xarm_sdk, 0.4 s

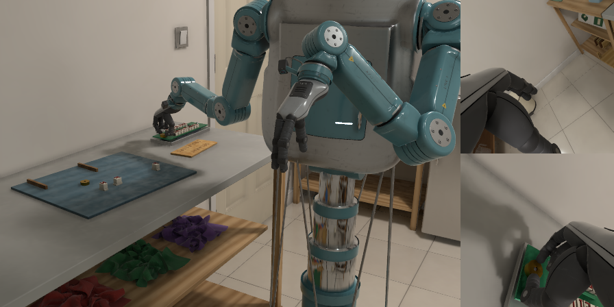R -164 -712 876, 0 1 -100, -29 -96 -1, 10, tips 16 29 107, 18 64 107, 6 44 70. L 469 56 1106, 0 0 -100, -100 0 0, 96, tips 15 12 123, 21 -106 124, 4 -106 125. Base. Camera 1332 414 1406, -83 -47 -31, -49 87 0
right.set_servo_cartesian([-164.4, -712.3, 876.3, -179.5, -0.1, -16.9])
right.set_gripper_position(84)
right.move_thumb(16.5, 29.2, 106.6)
right.move_index(18.1, 64.0, 107.4)
right.move_middle(6.5, 43.5, 70.0)
left.set_servo_cartesian([469.4, 56.5, 1106.3, -180.0, 0.0, -89.9])
left.set_gripper_position(850)
left.move_thumb(15.2, 12.0, 123.1)
left.move_index(21.2, -105.7, 124.2)
left.move_middle(4.1, -106.2, 125.3)
base.move(0.0, 0.0, 0.0)

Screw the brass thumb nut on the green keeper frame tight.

right.set_servo_cartesian([-163.5, -712.4, 876.2, -179.8, -0.2, -70.9])
right.set_gripper_position(0)
right.move_thumb(18.6, 38.2, 102.6)
right.move_index(19.2, 56.9, 104.2)
right.move_middle(6.5, 43.5, 65.6)
left.set_servo_cartesian([469.4, 55.7, 1106.2, -180.0, 0.0, -89.9])
base.move(0.0, -0.1, 0.0)
